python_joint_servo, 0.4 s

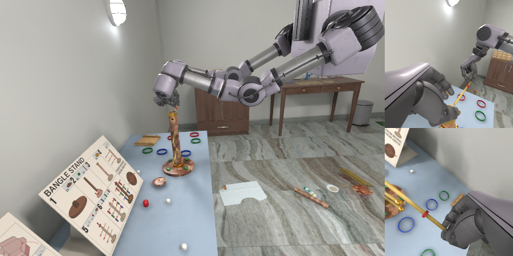R joints 54 5 53 5 -91 -5, 666 -321 1055, -35 -1 -94, 94 3 -35, 3, tips 15 37 124, 21 55 125, 5 54 125, -12 43 56, -28 41 50. L joints 53 -14 58 49 -83 -13, 649 -67 1136, -33 -62 -71, -75 63 -19, 23, tips 15 -28 124, 22 -66 125, 5 -66 125, -11 -40 66, -27 -38 60. Torso joints 564. Base. Camera 498 920 1380, 6 -93 -36, -100 -4 -7
right.servo_j([0.945, 0.093, 0.932, 0.081, -1.589, -0.086])
right.gripper.move(0.003)
right.move_thumb(0.015, 0.037, 0.124)
right.move_index(0.021, 0.055, 0.125)
right.move_middle(0.005, 0.054, 0.125)
right.move_ring(-0.012, 0.043, 0.056)
right.move_little(-0.028, 0.041, 0.050)
left.servo_j([0.925, -0.241, 1.008, 0.851, -1.454, -0.225])
left.gripper.move(0.023)
left.move_thumb(0.015, -0.028, 0.124)
left.move_index(0.022, -0.066, 0.125)
left.move_middle(0.005, -0.066, 0.125)
left.move_ring(-0.011, -0.040, 0.066)
left.move_little(-0.027, -0.038, 0.060)
torso.move(0.564)
base.move(0.000, 0.000, 0.000)

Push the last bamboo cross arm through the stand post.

right.servo_j([0.956, 0.084, 0.919, 0.073, -1.582, -0.083])
right.gripper.move(0.000)
right.move_thumb(0.017, 0.053, 0.118)
right.move_index(0.020, 0.048, 0.122)
right.move_middle(0.005, 0.047, 0.121)
right.move_little(-0.027, 0.040, 0.051)
left.servo_j([1.015, -0.247, 0.752, 0.888, -1.365, -0.365])
